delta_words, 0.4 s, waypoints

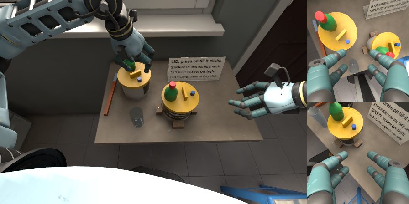R 275 369 230, -43 82 39, 67 1 74, 38, tips 19 -28 131, 19 27 131, -19 27 131, -19 -28 131. L -49 319 342, 20 96 19, 96 -15 -25, 46, tips 19 31 131, 19 -31 131, -19 -31 131, -19 31 131. Base. Camera 580, 0 85 52, 100 0 0

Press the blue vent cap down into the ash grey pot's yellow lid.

done
